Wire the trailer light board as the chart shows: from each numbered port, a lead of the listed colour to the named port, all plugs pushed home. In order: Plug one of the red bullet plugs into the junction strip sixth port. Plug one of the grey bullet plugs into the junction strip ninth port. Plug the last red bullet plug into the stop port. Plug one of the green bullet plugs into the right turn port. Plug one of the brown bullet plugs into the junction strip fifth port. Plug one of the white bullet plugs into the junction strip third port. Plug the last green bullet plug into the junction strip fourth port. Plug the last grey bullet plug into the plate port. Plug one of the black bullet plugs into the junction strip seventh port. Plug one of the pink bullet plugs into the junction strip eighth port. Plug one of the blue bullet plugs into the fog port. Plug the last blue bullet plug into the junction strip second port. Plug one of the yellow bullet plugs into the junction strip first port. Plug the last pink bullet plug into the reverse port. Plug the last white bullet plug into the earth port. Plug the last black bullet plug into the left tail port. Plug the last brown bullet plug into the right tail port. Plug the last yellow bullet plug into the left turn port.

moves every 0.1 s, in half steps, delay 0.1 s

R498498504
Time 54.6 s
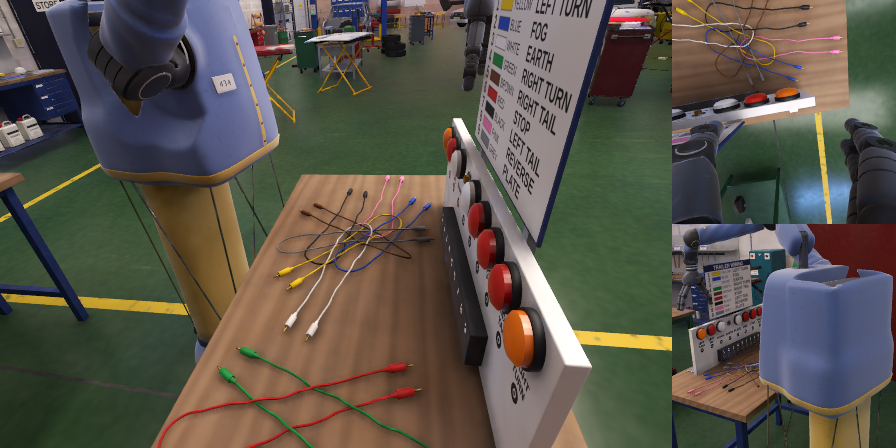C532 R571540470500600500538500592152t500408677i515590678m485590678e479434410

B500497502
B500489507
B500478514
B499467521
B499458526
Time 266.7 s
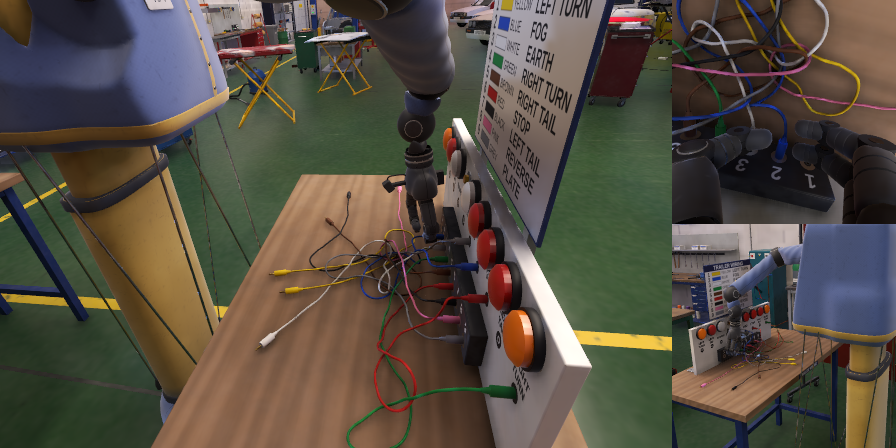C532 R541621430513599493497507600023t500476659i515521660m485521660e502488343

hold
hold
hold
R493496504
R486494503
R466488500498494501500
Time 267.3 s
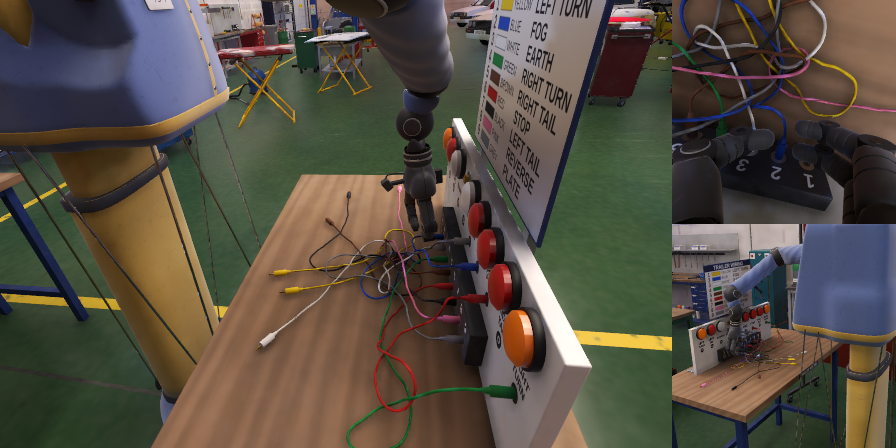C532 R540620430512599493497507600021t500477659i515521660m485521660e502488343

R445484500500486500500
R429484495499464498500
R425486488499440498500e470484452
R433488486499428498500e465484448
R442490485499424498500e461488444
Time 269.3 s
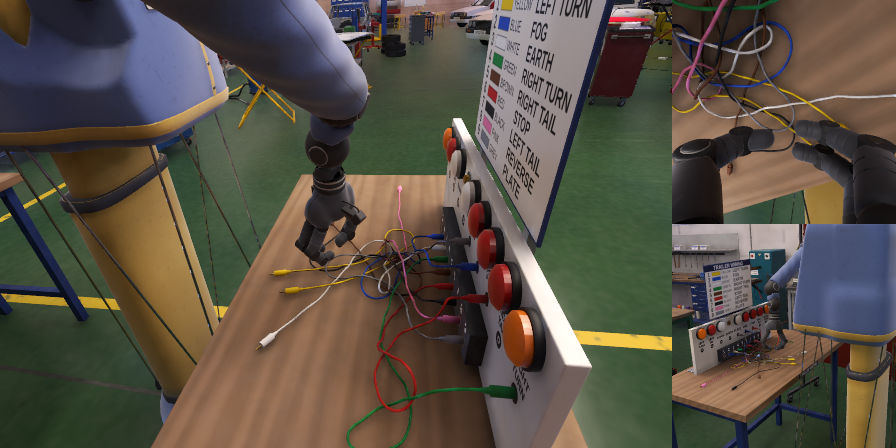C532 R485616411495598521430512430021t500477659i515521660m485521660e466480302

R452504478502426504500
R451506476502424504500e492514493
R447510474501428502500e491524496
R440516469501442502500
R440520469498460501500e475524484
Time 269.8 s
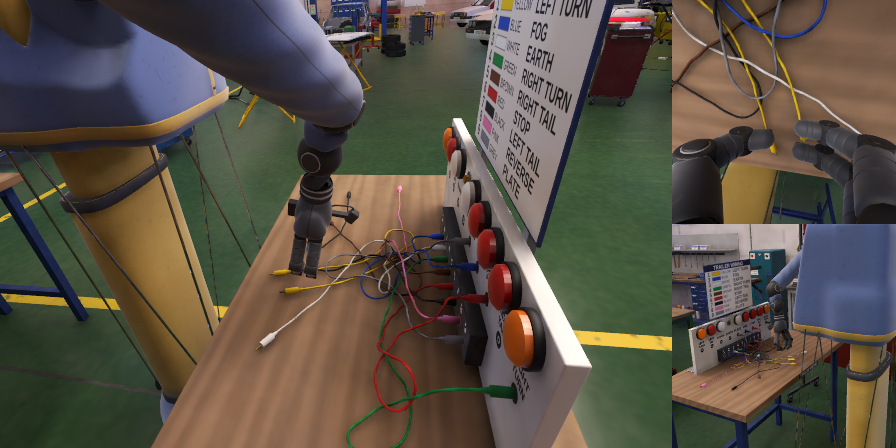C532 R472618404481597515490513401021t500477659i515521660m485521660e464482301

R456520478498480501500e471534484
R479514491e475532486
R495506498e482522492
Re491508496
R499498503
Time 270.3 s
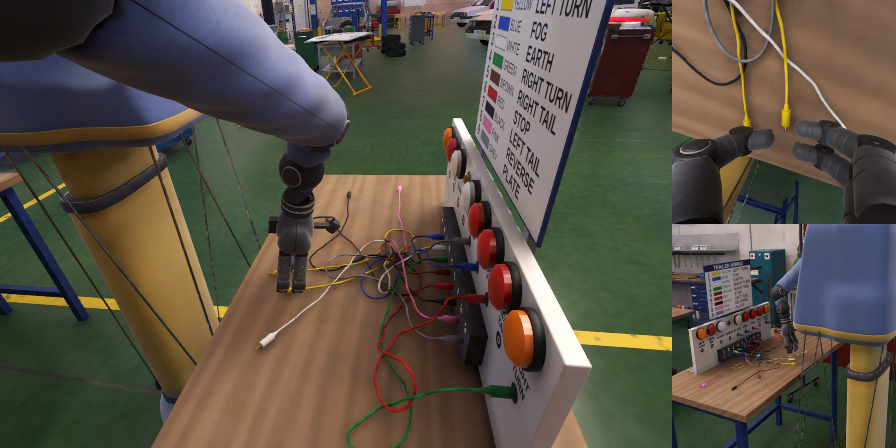C532 R463623398478597511509513401021t500477659i515521660m485521660e459489298

hold
R499498503
R504504503
R509512504500498500500
R514526506500494500500
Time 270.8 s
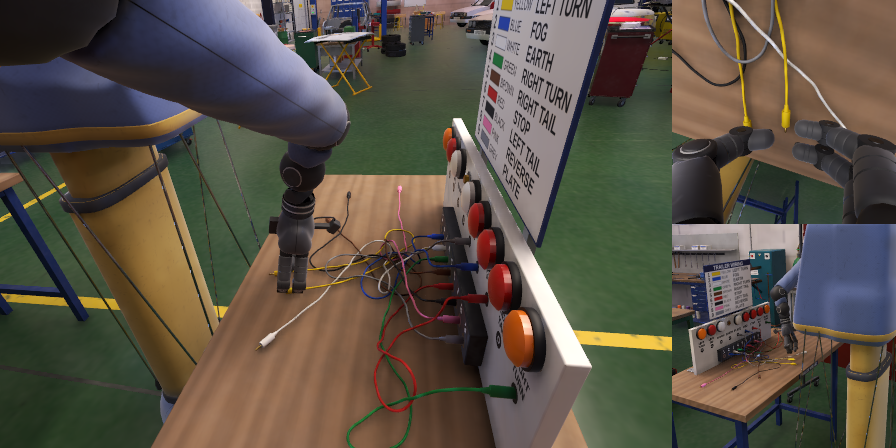C532 R463624398478597510509513401021t500477659i515521660m485521660e460489299

R517536507500492500500
R513538507
R507532505
R501522502499500498500
R496510502
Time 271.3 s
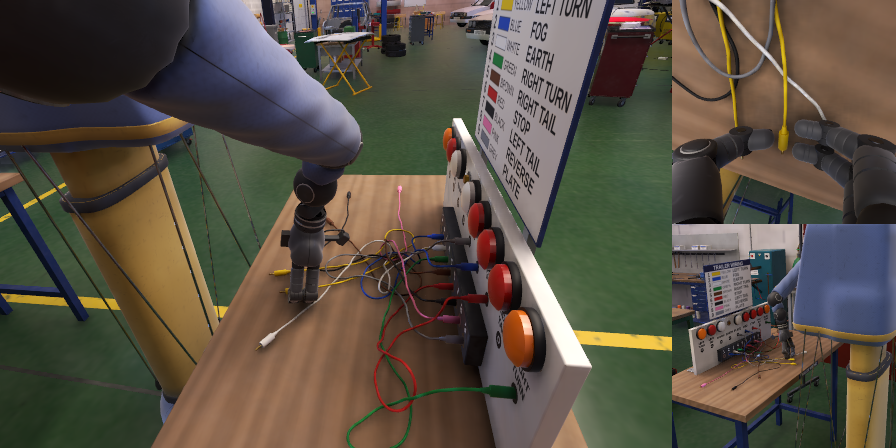C532 R467633399477597510513513402021t500477659i515521660m485521660e463495302

R496502502
R497502504
R497502504
hold
Ri500501502
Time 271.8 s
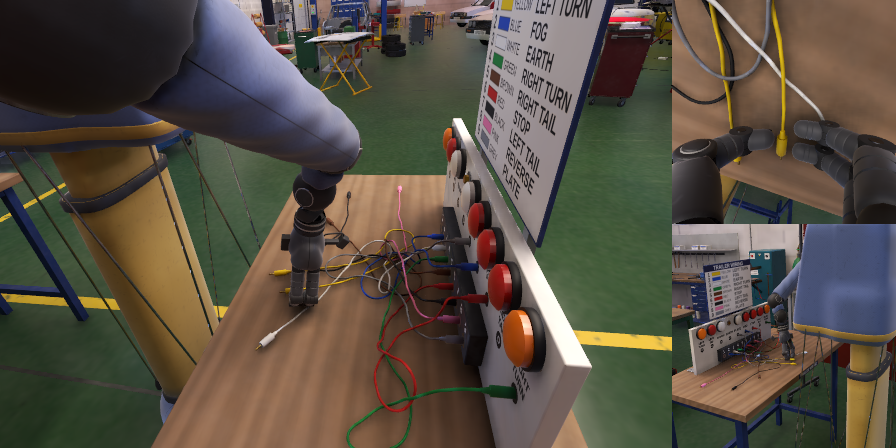C532 R467634399478597509513512402021t500477659i515521659m485521660e464495302

hold
Rt500503500i500498502m500496500
Rt500505500i500497501m500495500
Ri500496501m500495500
R497502504t500504500i500496501m500495500
Rt500503500i500496501m500495500
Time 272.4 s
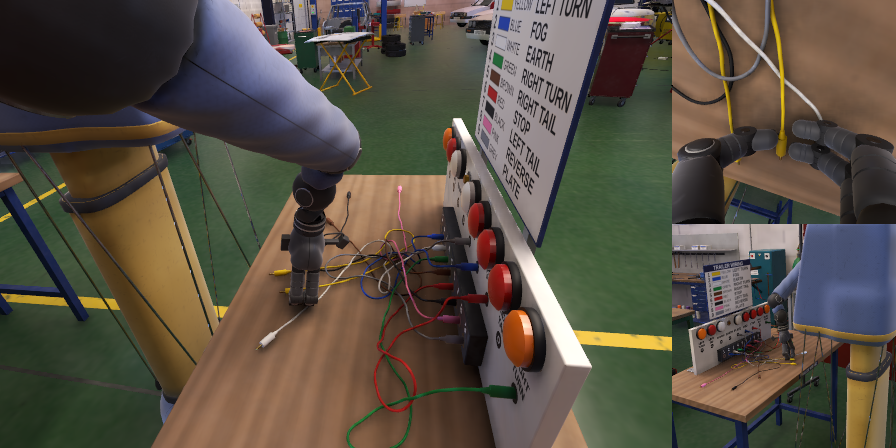C532 R467634399478597509513512402013t500482659i515518659m485516660e464495302

Rt500503500m500495500
Rt500504500i500496501m500495500
Rt500499500i500496501m500499500
Ri500496501m500500499
Ri500496501
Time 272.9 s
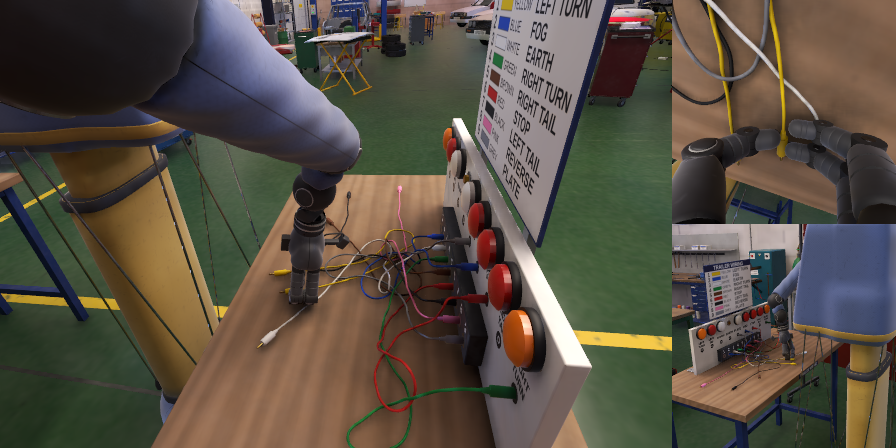C532 R467634399478597509513512402007t500484659i515514659m485512661e464495302

Ri500496501
Ri500496501
Ri500496501
Ri500496501
Ri500495500
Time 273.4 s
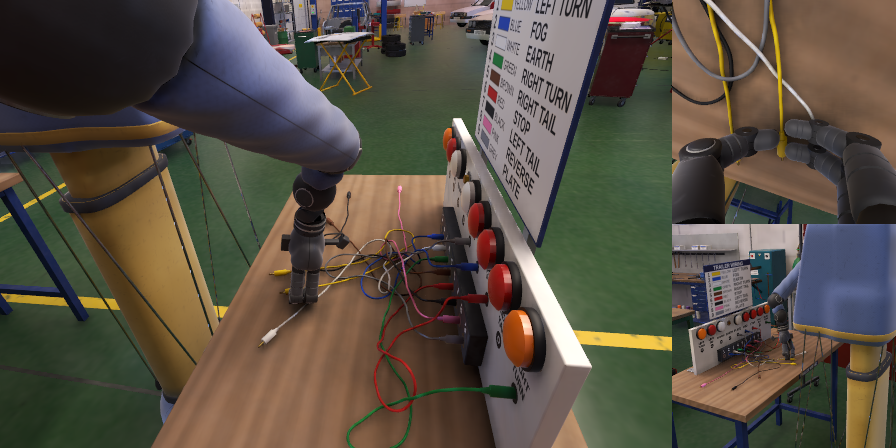C532 R467634399478597509513512402005t500483659i515510660m485512660e463495302

hold
Ri500495500
hold
Rt500503499i500499500m500499500
Rt500506497i500498498m500496498
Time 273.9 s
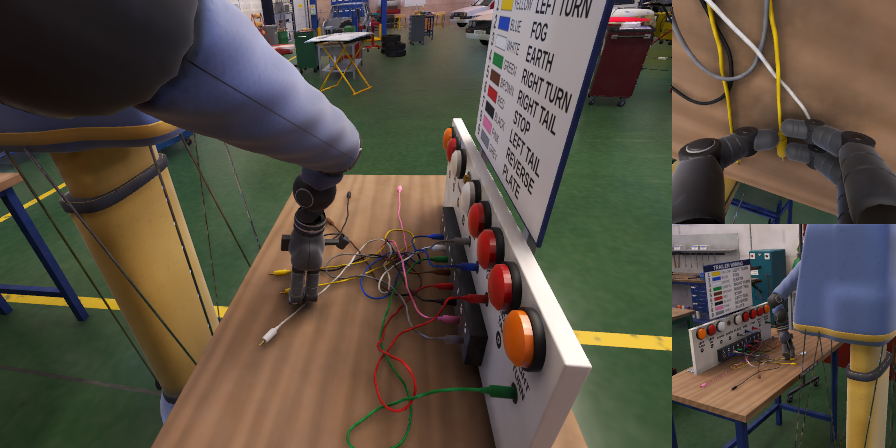C532 R467634399478597509513512402004t500483659i515506660m485512660e463495302

Rt500509495i500496497m500494497
hold
Rm500493497
R497492504i500495498
R497486504
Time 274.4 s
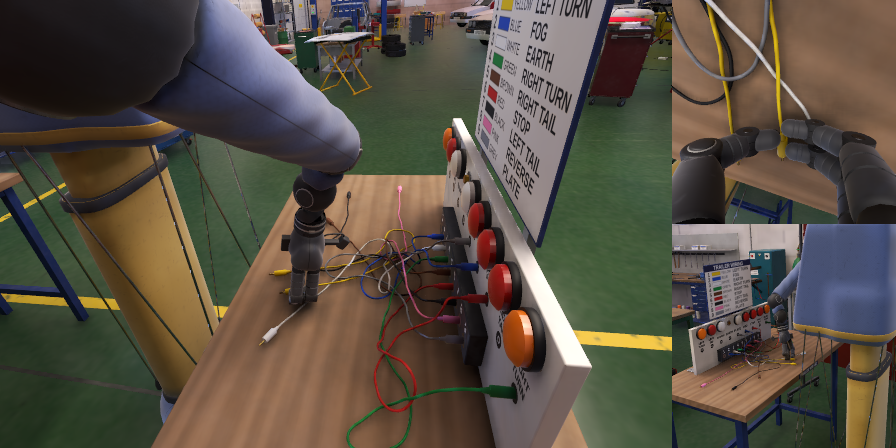C532 R467634399478597509513512402002t500484659i515506659m485513660e464495302

R497478504t500508496
R498472501t500506497i500497499m500495498e496476493
R498466501t500505498i500498500m500496499e494478494
R499466503i500498499e494480494
R497470504
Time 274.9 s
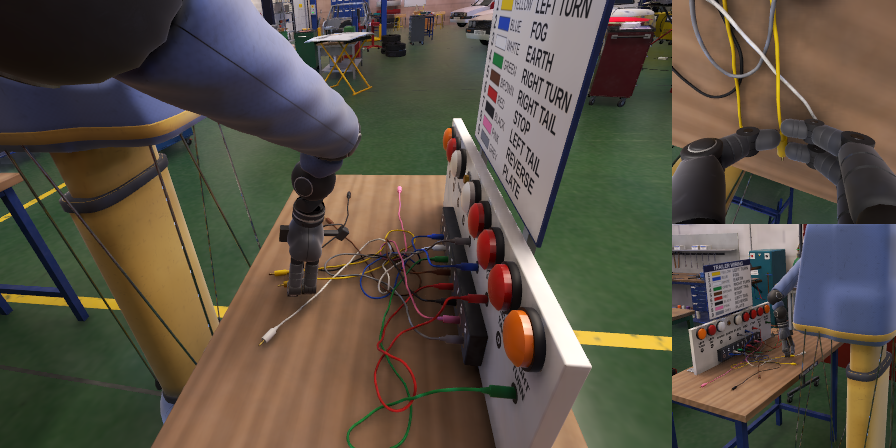C532 R467627399477597509513512402002t500484660i515506660m485512661e463490301

R499476503
R498486501
hold
hold
hold
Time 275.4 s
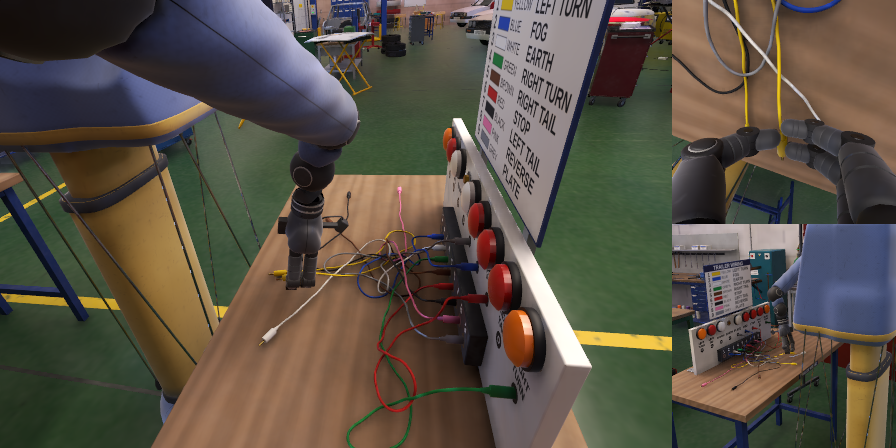C532 R467624399477597509513513402002t500484660i515506660m485512661e463489300

hold
hold
hold
hold
R504482507
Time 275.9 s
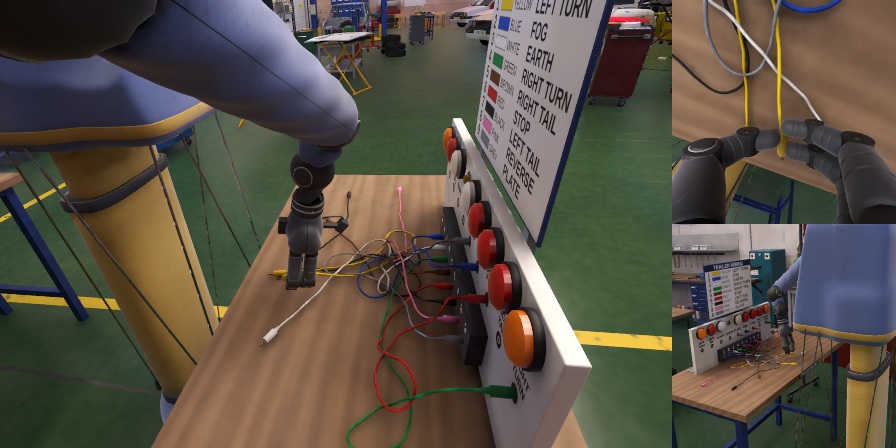C532 R467624399477597509513513402002t500484660i515506660m485512661e463489300

R513468516500504500500
R531460533500524500500
R545464546498546501500
R549474544498562501500t500506497m500495498e504494503
R543484538498570501500t500506496i500497498
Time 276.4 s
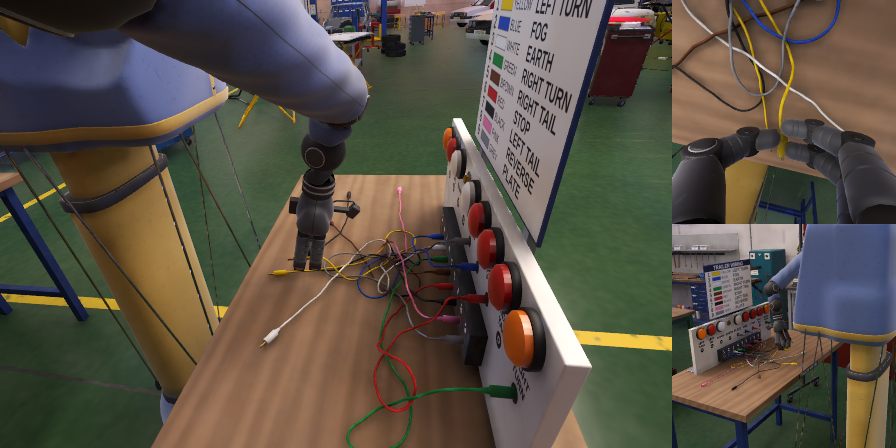C532 R474616406480597514490512401002t500484660i515506660m485512661e465486302

R537490535500574500500t500507496i500496498m500494497
R536494533500574500500t500508496i500495498m500493497
R536496533500574500500t500509495i500495497
R537496535500574500500i500494497m500492496e493512495
R537498535500574500500t500510494
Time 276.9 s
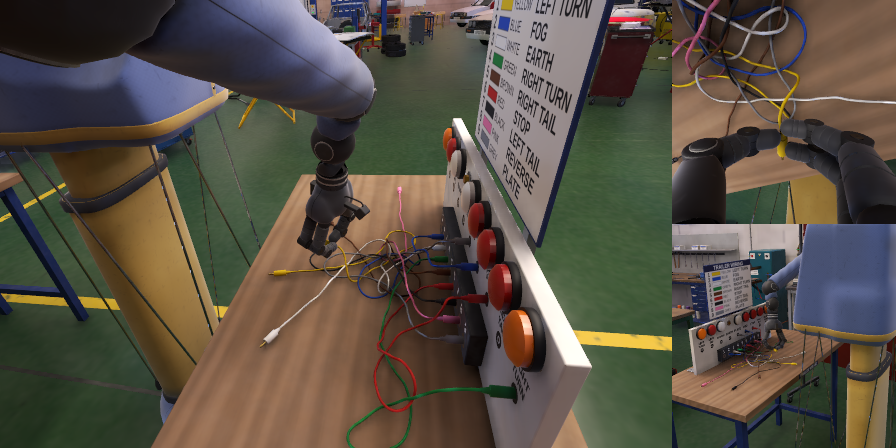C532 R486615416493597523425510434001t500485660i515505660m485512661e464489302

R538498534500574500500
R538500532500572500500
R538500532500574500500e513518511
R536502533500574500500e521518518
R538500534500574500500e528520526
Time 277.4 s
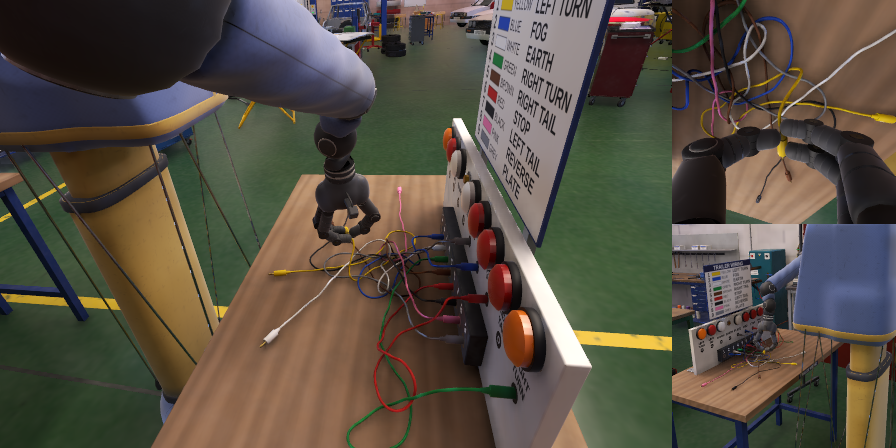C532 R497616424508597523400509496001t500485660i515505660m485512661e469494306

R538500534500572500500e531522529
R540502533500574500500e539516536
R538504534502574499500e544514544
R540504533500574500500
R539504531500574500500
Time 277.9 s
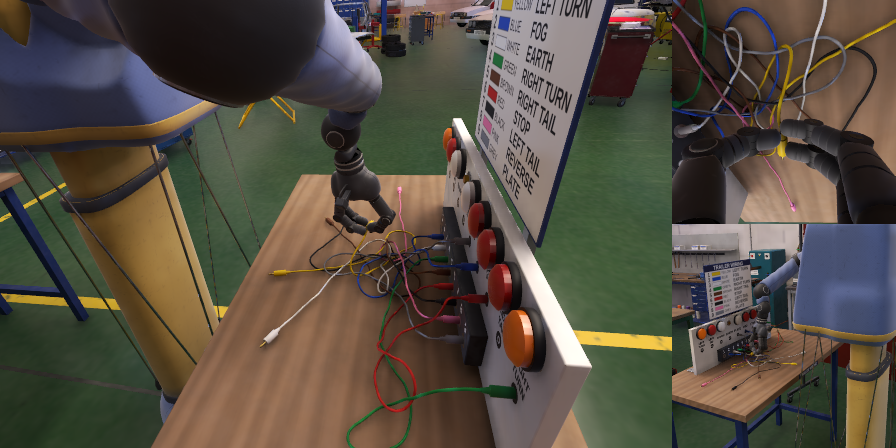C532 R507617431519597515416508554001t500485660i515505660m485512661e478498315

R541504530500574500500
R543506529500574500500
R543506529500574500500e553510569
R542506528500574500500e560484579
R545508526500574500500e571446591
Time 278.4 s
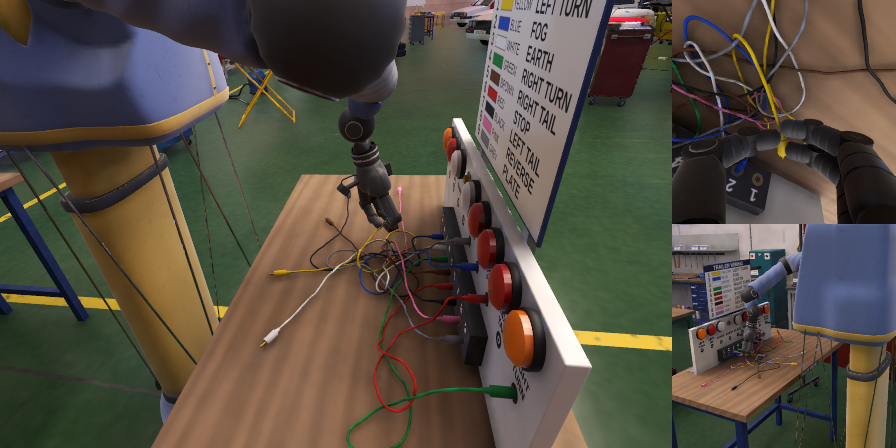C532 R519619438524597501469507595001t500485660i515504660m485512661e493502333

R556510524499570498500e565448592
R562512523499564498500e552462585
R558514515500544500500e536468563
R548512509500520500500e520478533
R530506502e505496509
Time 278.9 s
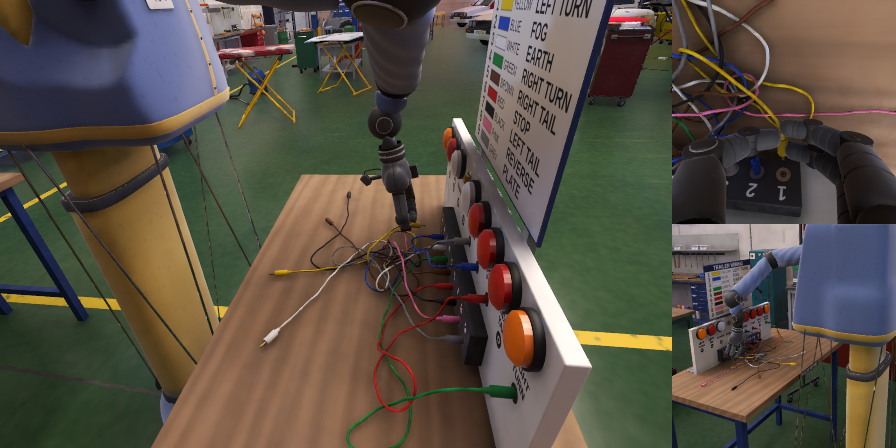C532 R535623442521597488521507598001t500485660i515504660m485512661e508491356

R514502501t500509495e499504498
Rt500507496i500497499m500494498e498504496
Rt500506496i500498499
hold
hold
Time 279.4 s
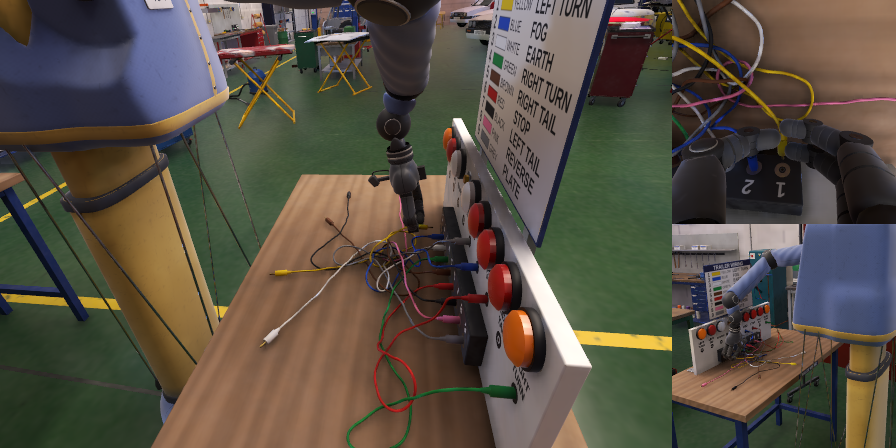C532 R538624443521597488521507598001t500484661i515504660m485512661e509490358

hold
R498498501500502500500
hold
hold
R503496501500500496500
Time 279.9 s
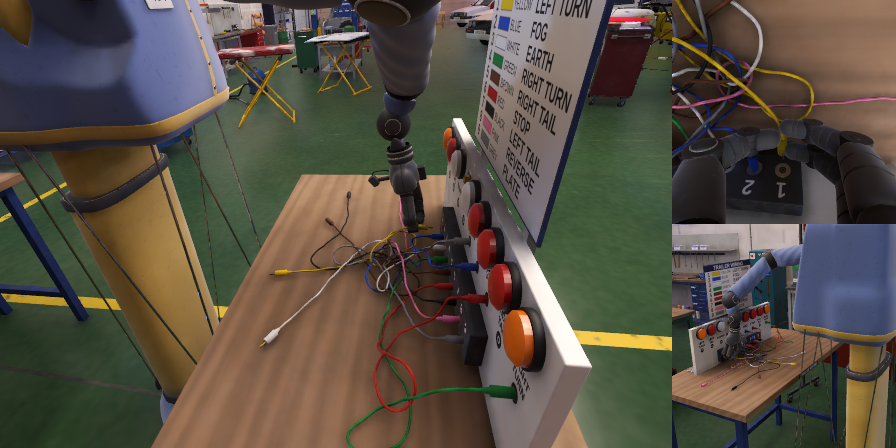C532 R538624442521597488522507597001t500484661i515504660m485512661e509490358

R509496500499500494500
R513494500499500494500
R515494499
R513496500
R511498499
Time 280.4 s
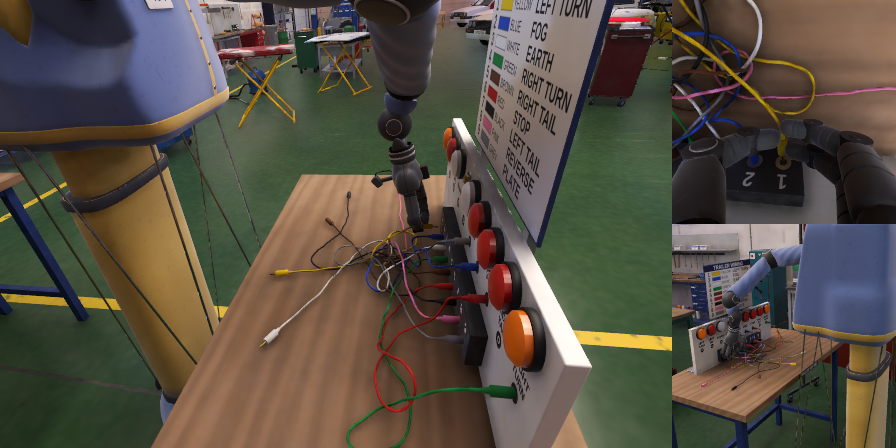C532 R541623442525596488522506597001t500484661i515504660m485512661e509490357

R509500500
R507500501
R508500502
R505498502
R503498501
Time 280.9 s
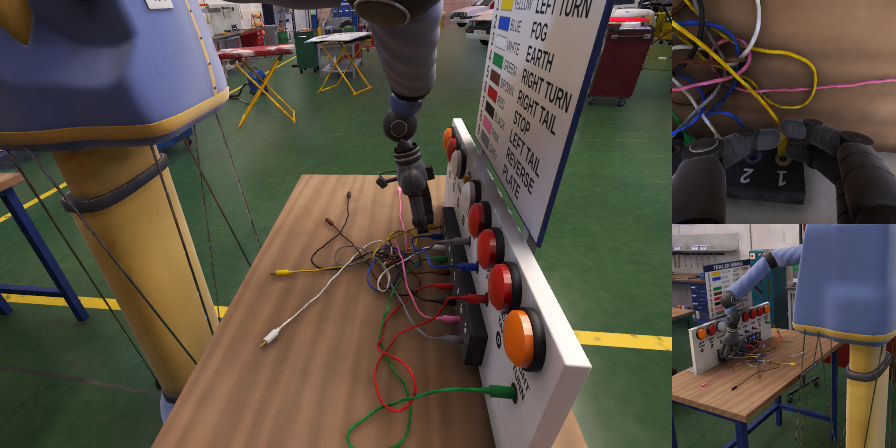C532 R544624441525596488522507597001t500484661i515504660m485512661e509490357

Rt500507495i500497498m500494497
R501498502t500508495i500496498m500493497
Rt500509494m500492496
Rt500511493i500494496m500490495
R503498501t500517488i500489493m500486492e501496502
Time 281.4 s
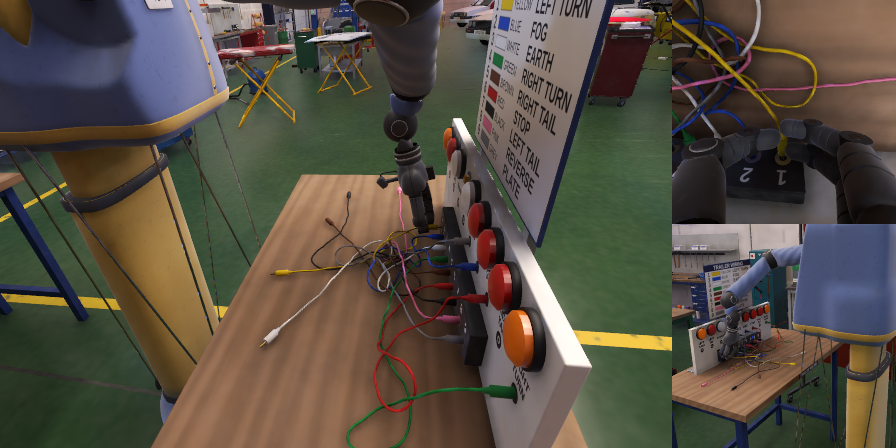C532 R544624441525596488522506597001t500484661i515504660m485512661e509490357

R505496502t500522484i500485490m500481489
R505496502t500523484
hold
R505498502
hold
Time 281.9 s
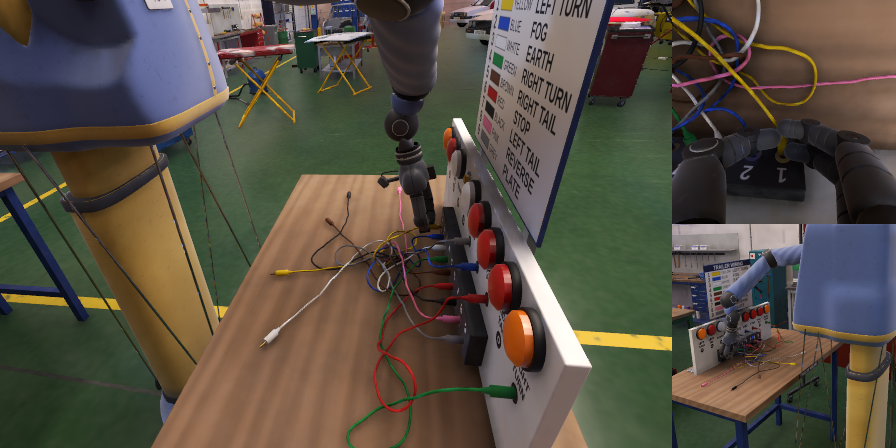C532 R545623441525596488522506597000t500485661i515501659m485511660e509489358

R505500502i500487491m500481490
R509500500
R513498500
R516498500
R520498499
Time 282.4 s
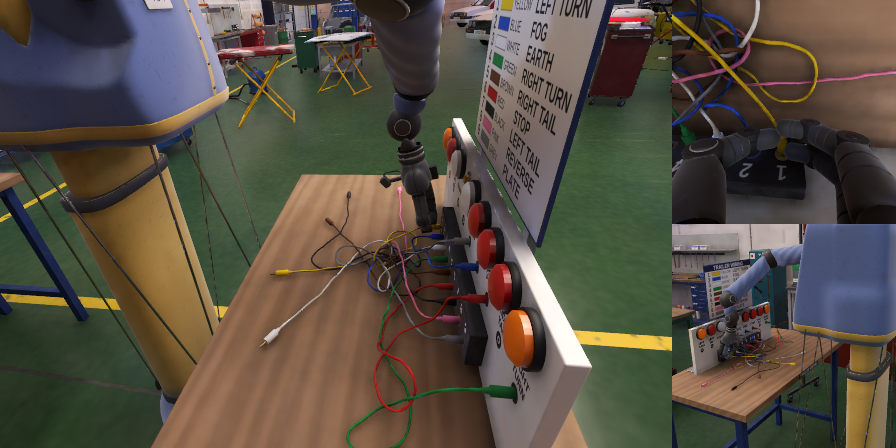C532 R546623441525596488522506597000t500484661i515501659m485511659e509489358

R521500498
R517498498
Ri500488491m500482491
R512498498t500517488i500495495m500488494
R509498500t500504495i500509499m500500498
R506498499t500494497i500519501m500509500
